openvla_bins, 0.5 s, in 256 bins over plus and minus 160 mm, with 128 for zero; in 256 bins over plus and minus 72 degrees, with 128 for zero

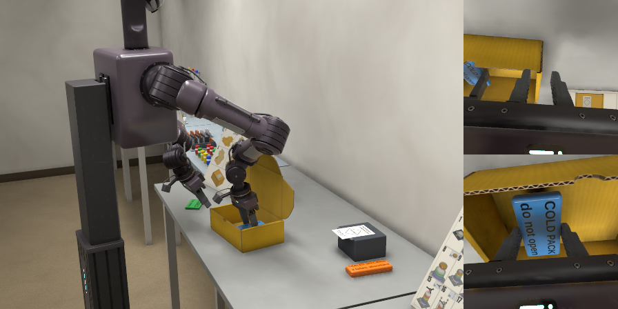R 66 244 1950, 25 90 36, -45 -22 87, 58. L -95 171 2035, 48 76 44, -45 -22 87, 30. Base. Camera 813, -4 -96 -27

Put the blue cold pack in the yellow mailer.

129 152 135 128 128 128 164 128 128 128 128 128 128 69 128 128 128
